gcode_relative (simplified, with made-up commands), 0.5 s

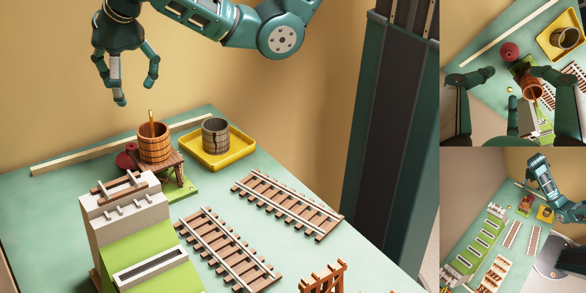R 479 -202 196, 0 1 -100, -42 91 1, 71, tips 0 -44 152, 38 22 152, -38 22 152. Base. Camera 790 679 726, -41 -69 -60, -85 52 -2

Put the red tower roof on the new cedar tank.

G91 G1 X1.8 Y-14.7 Z-97.3 A-0.1 B0.1 C-12.2 S71.7
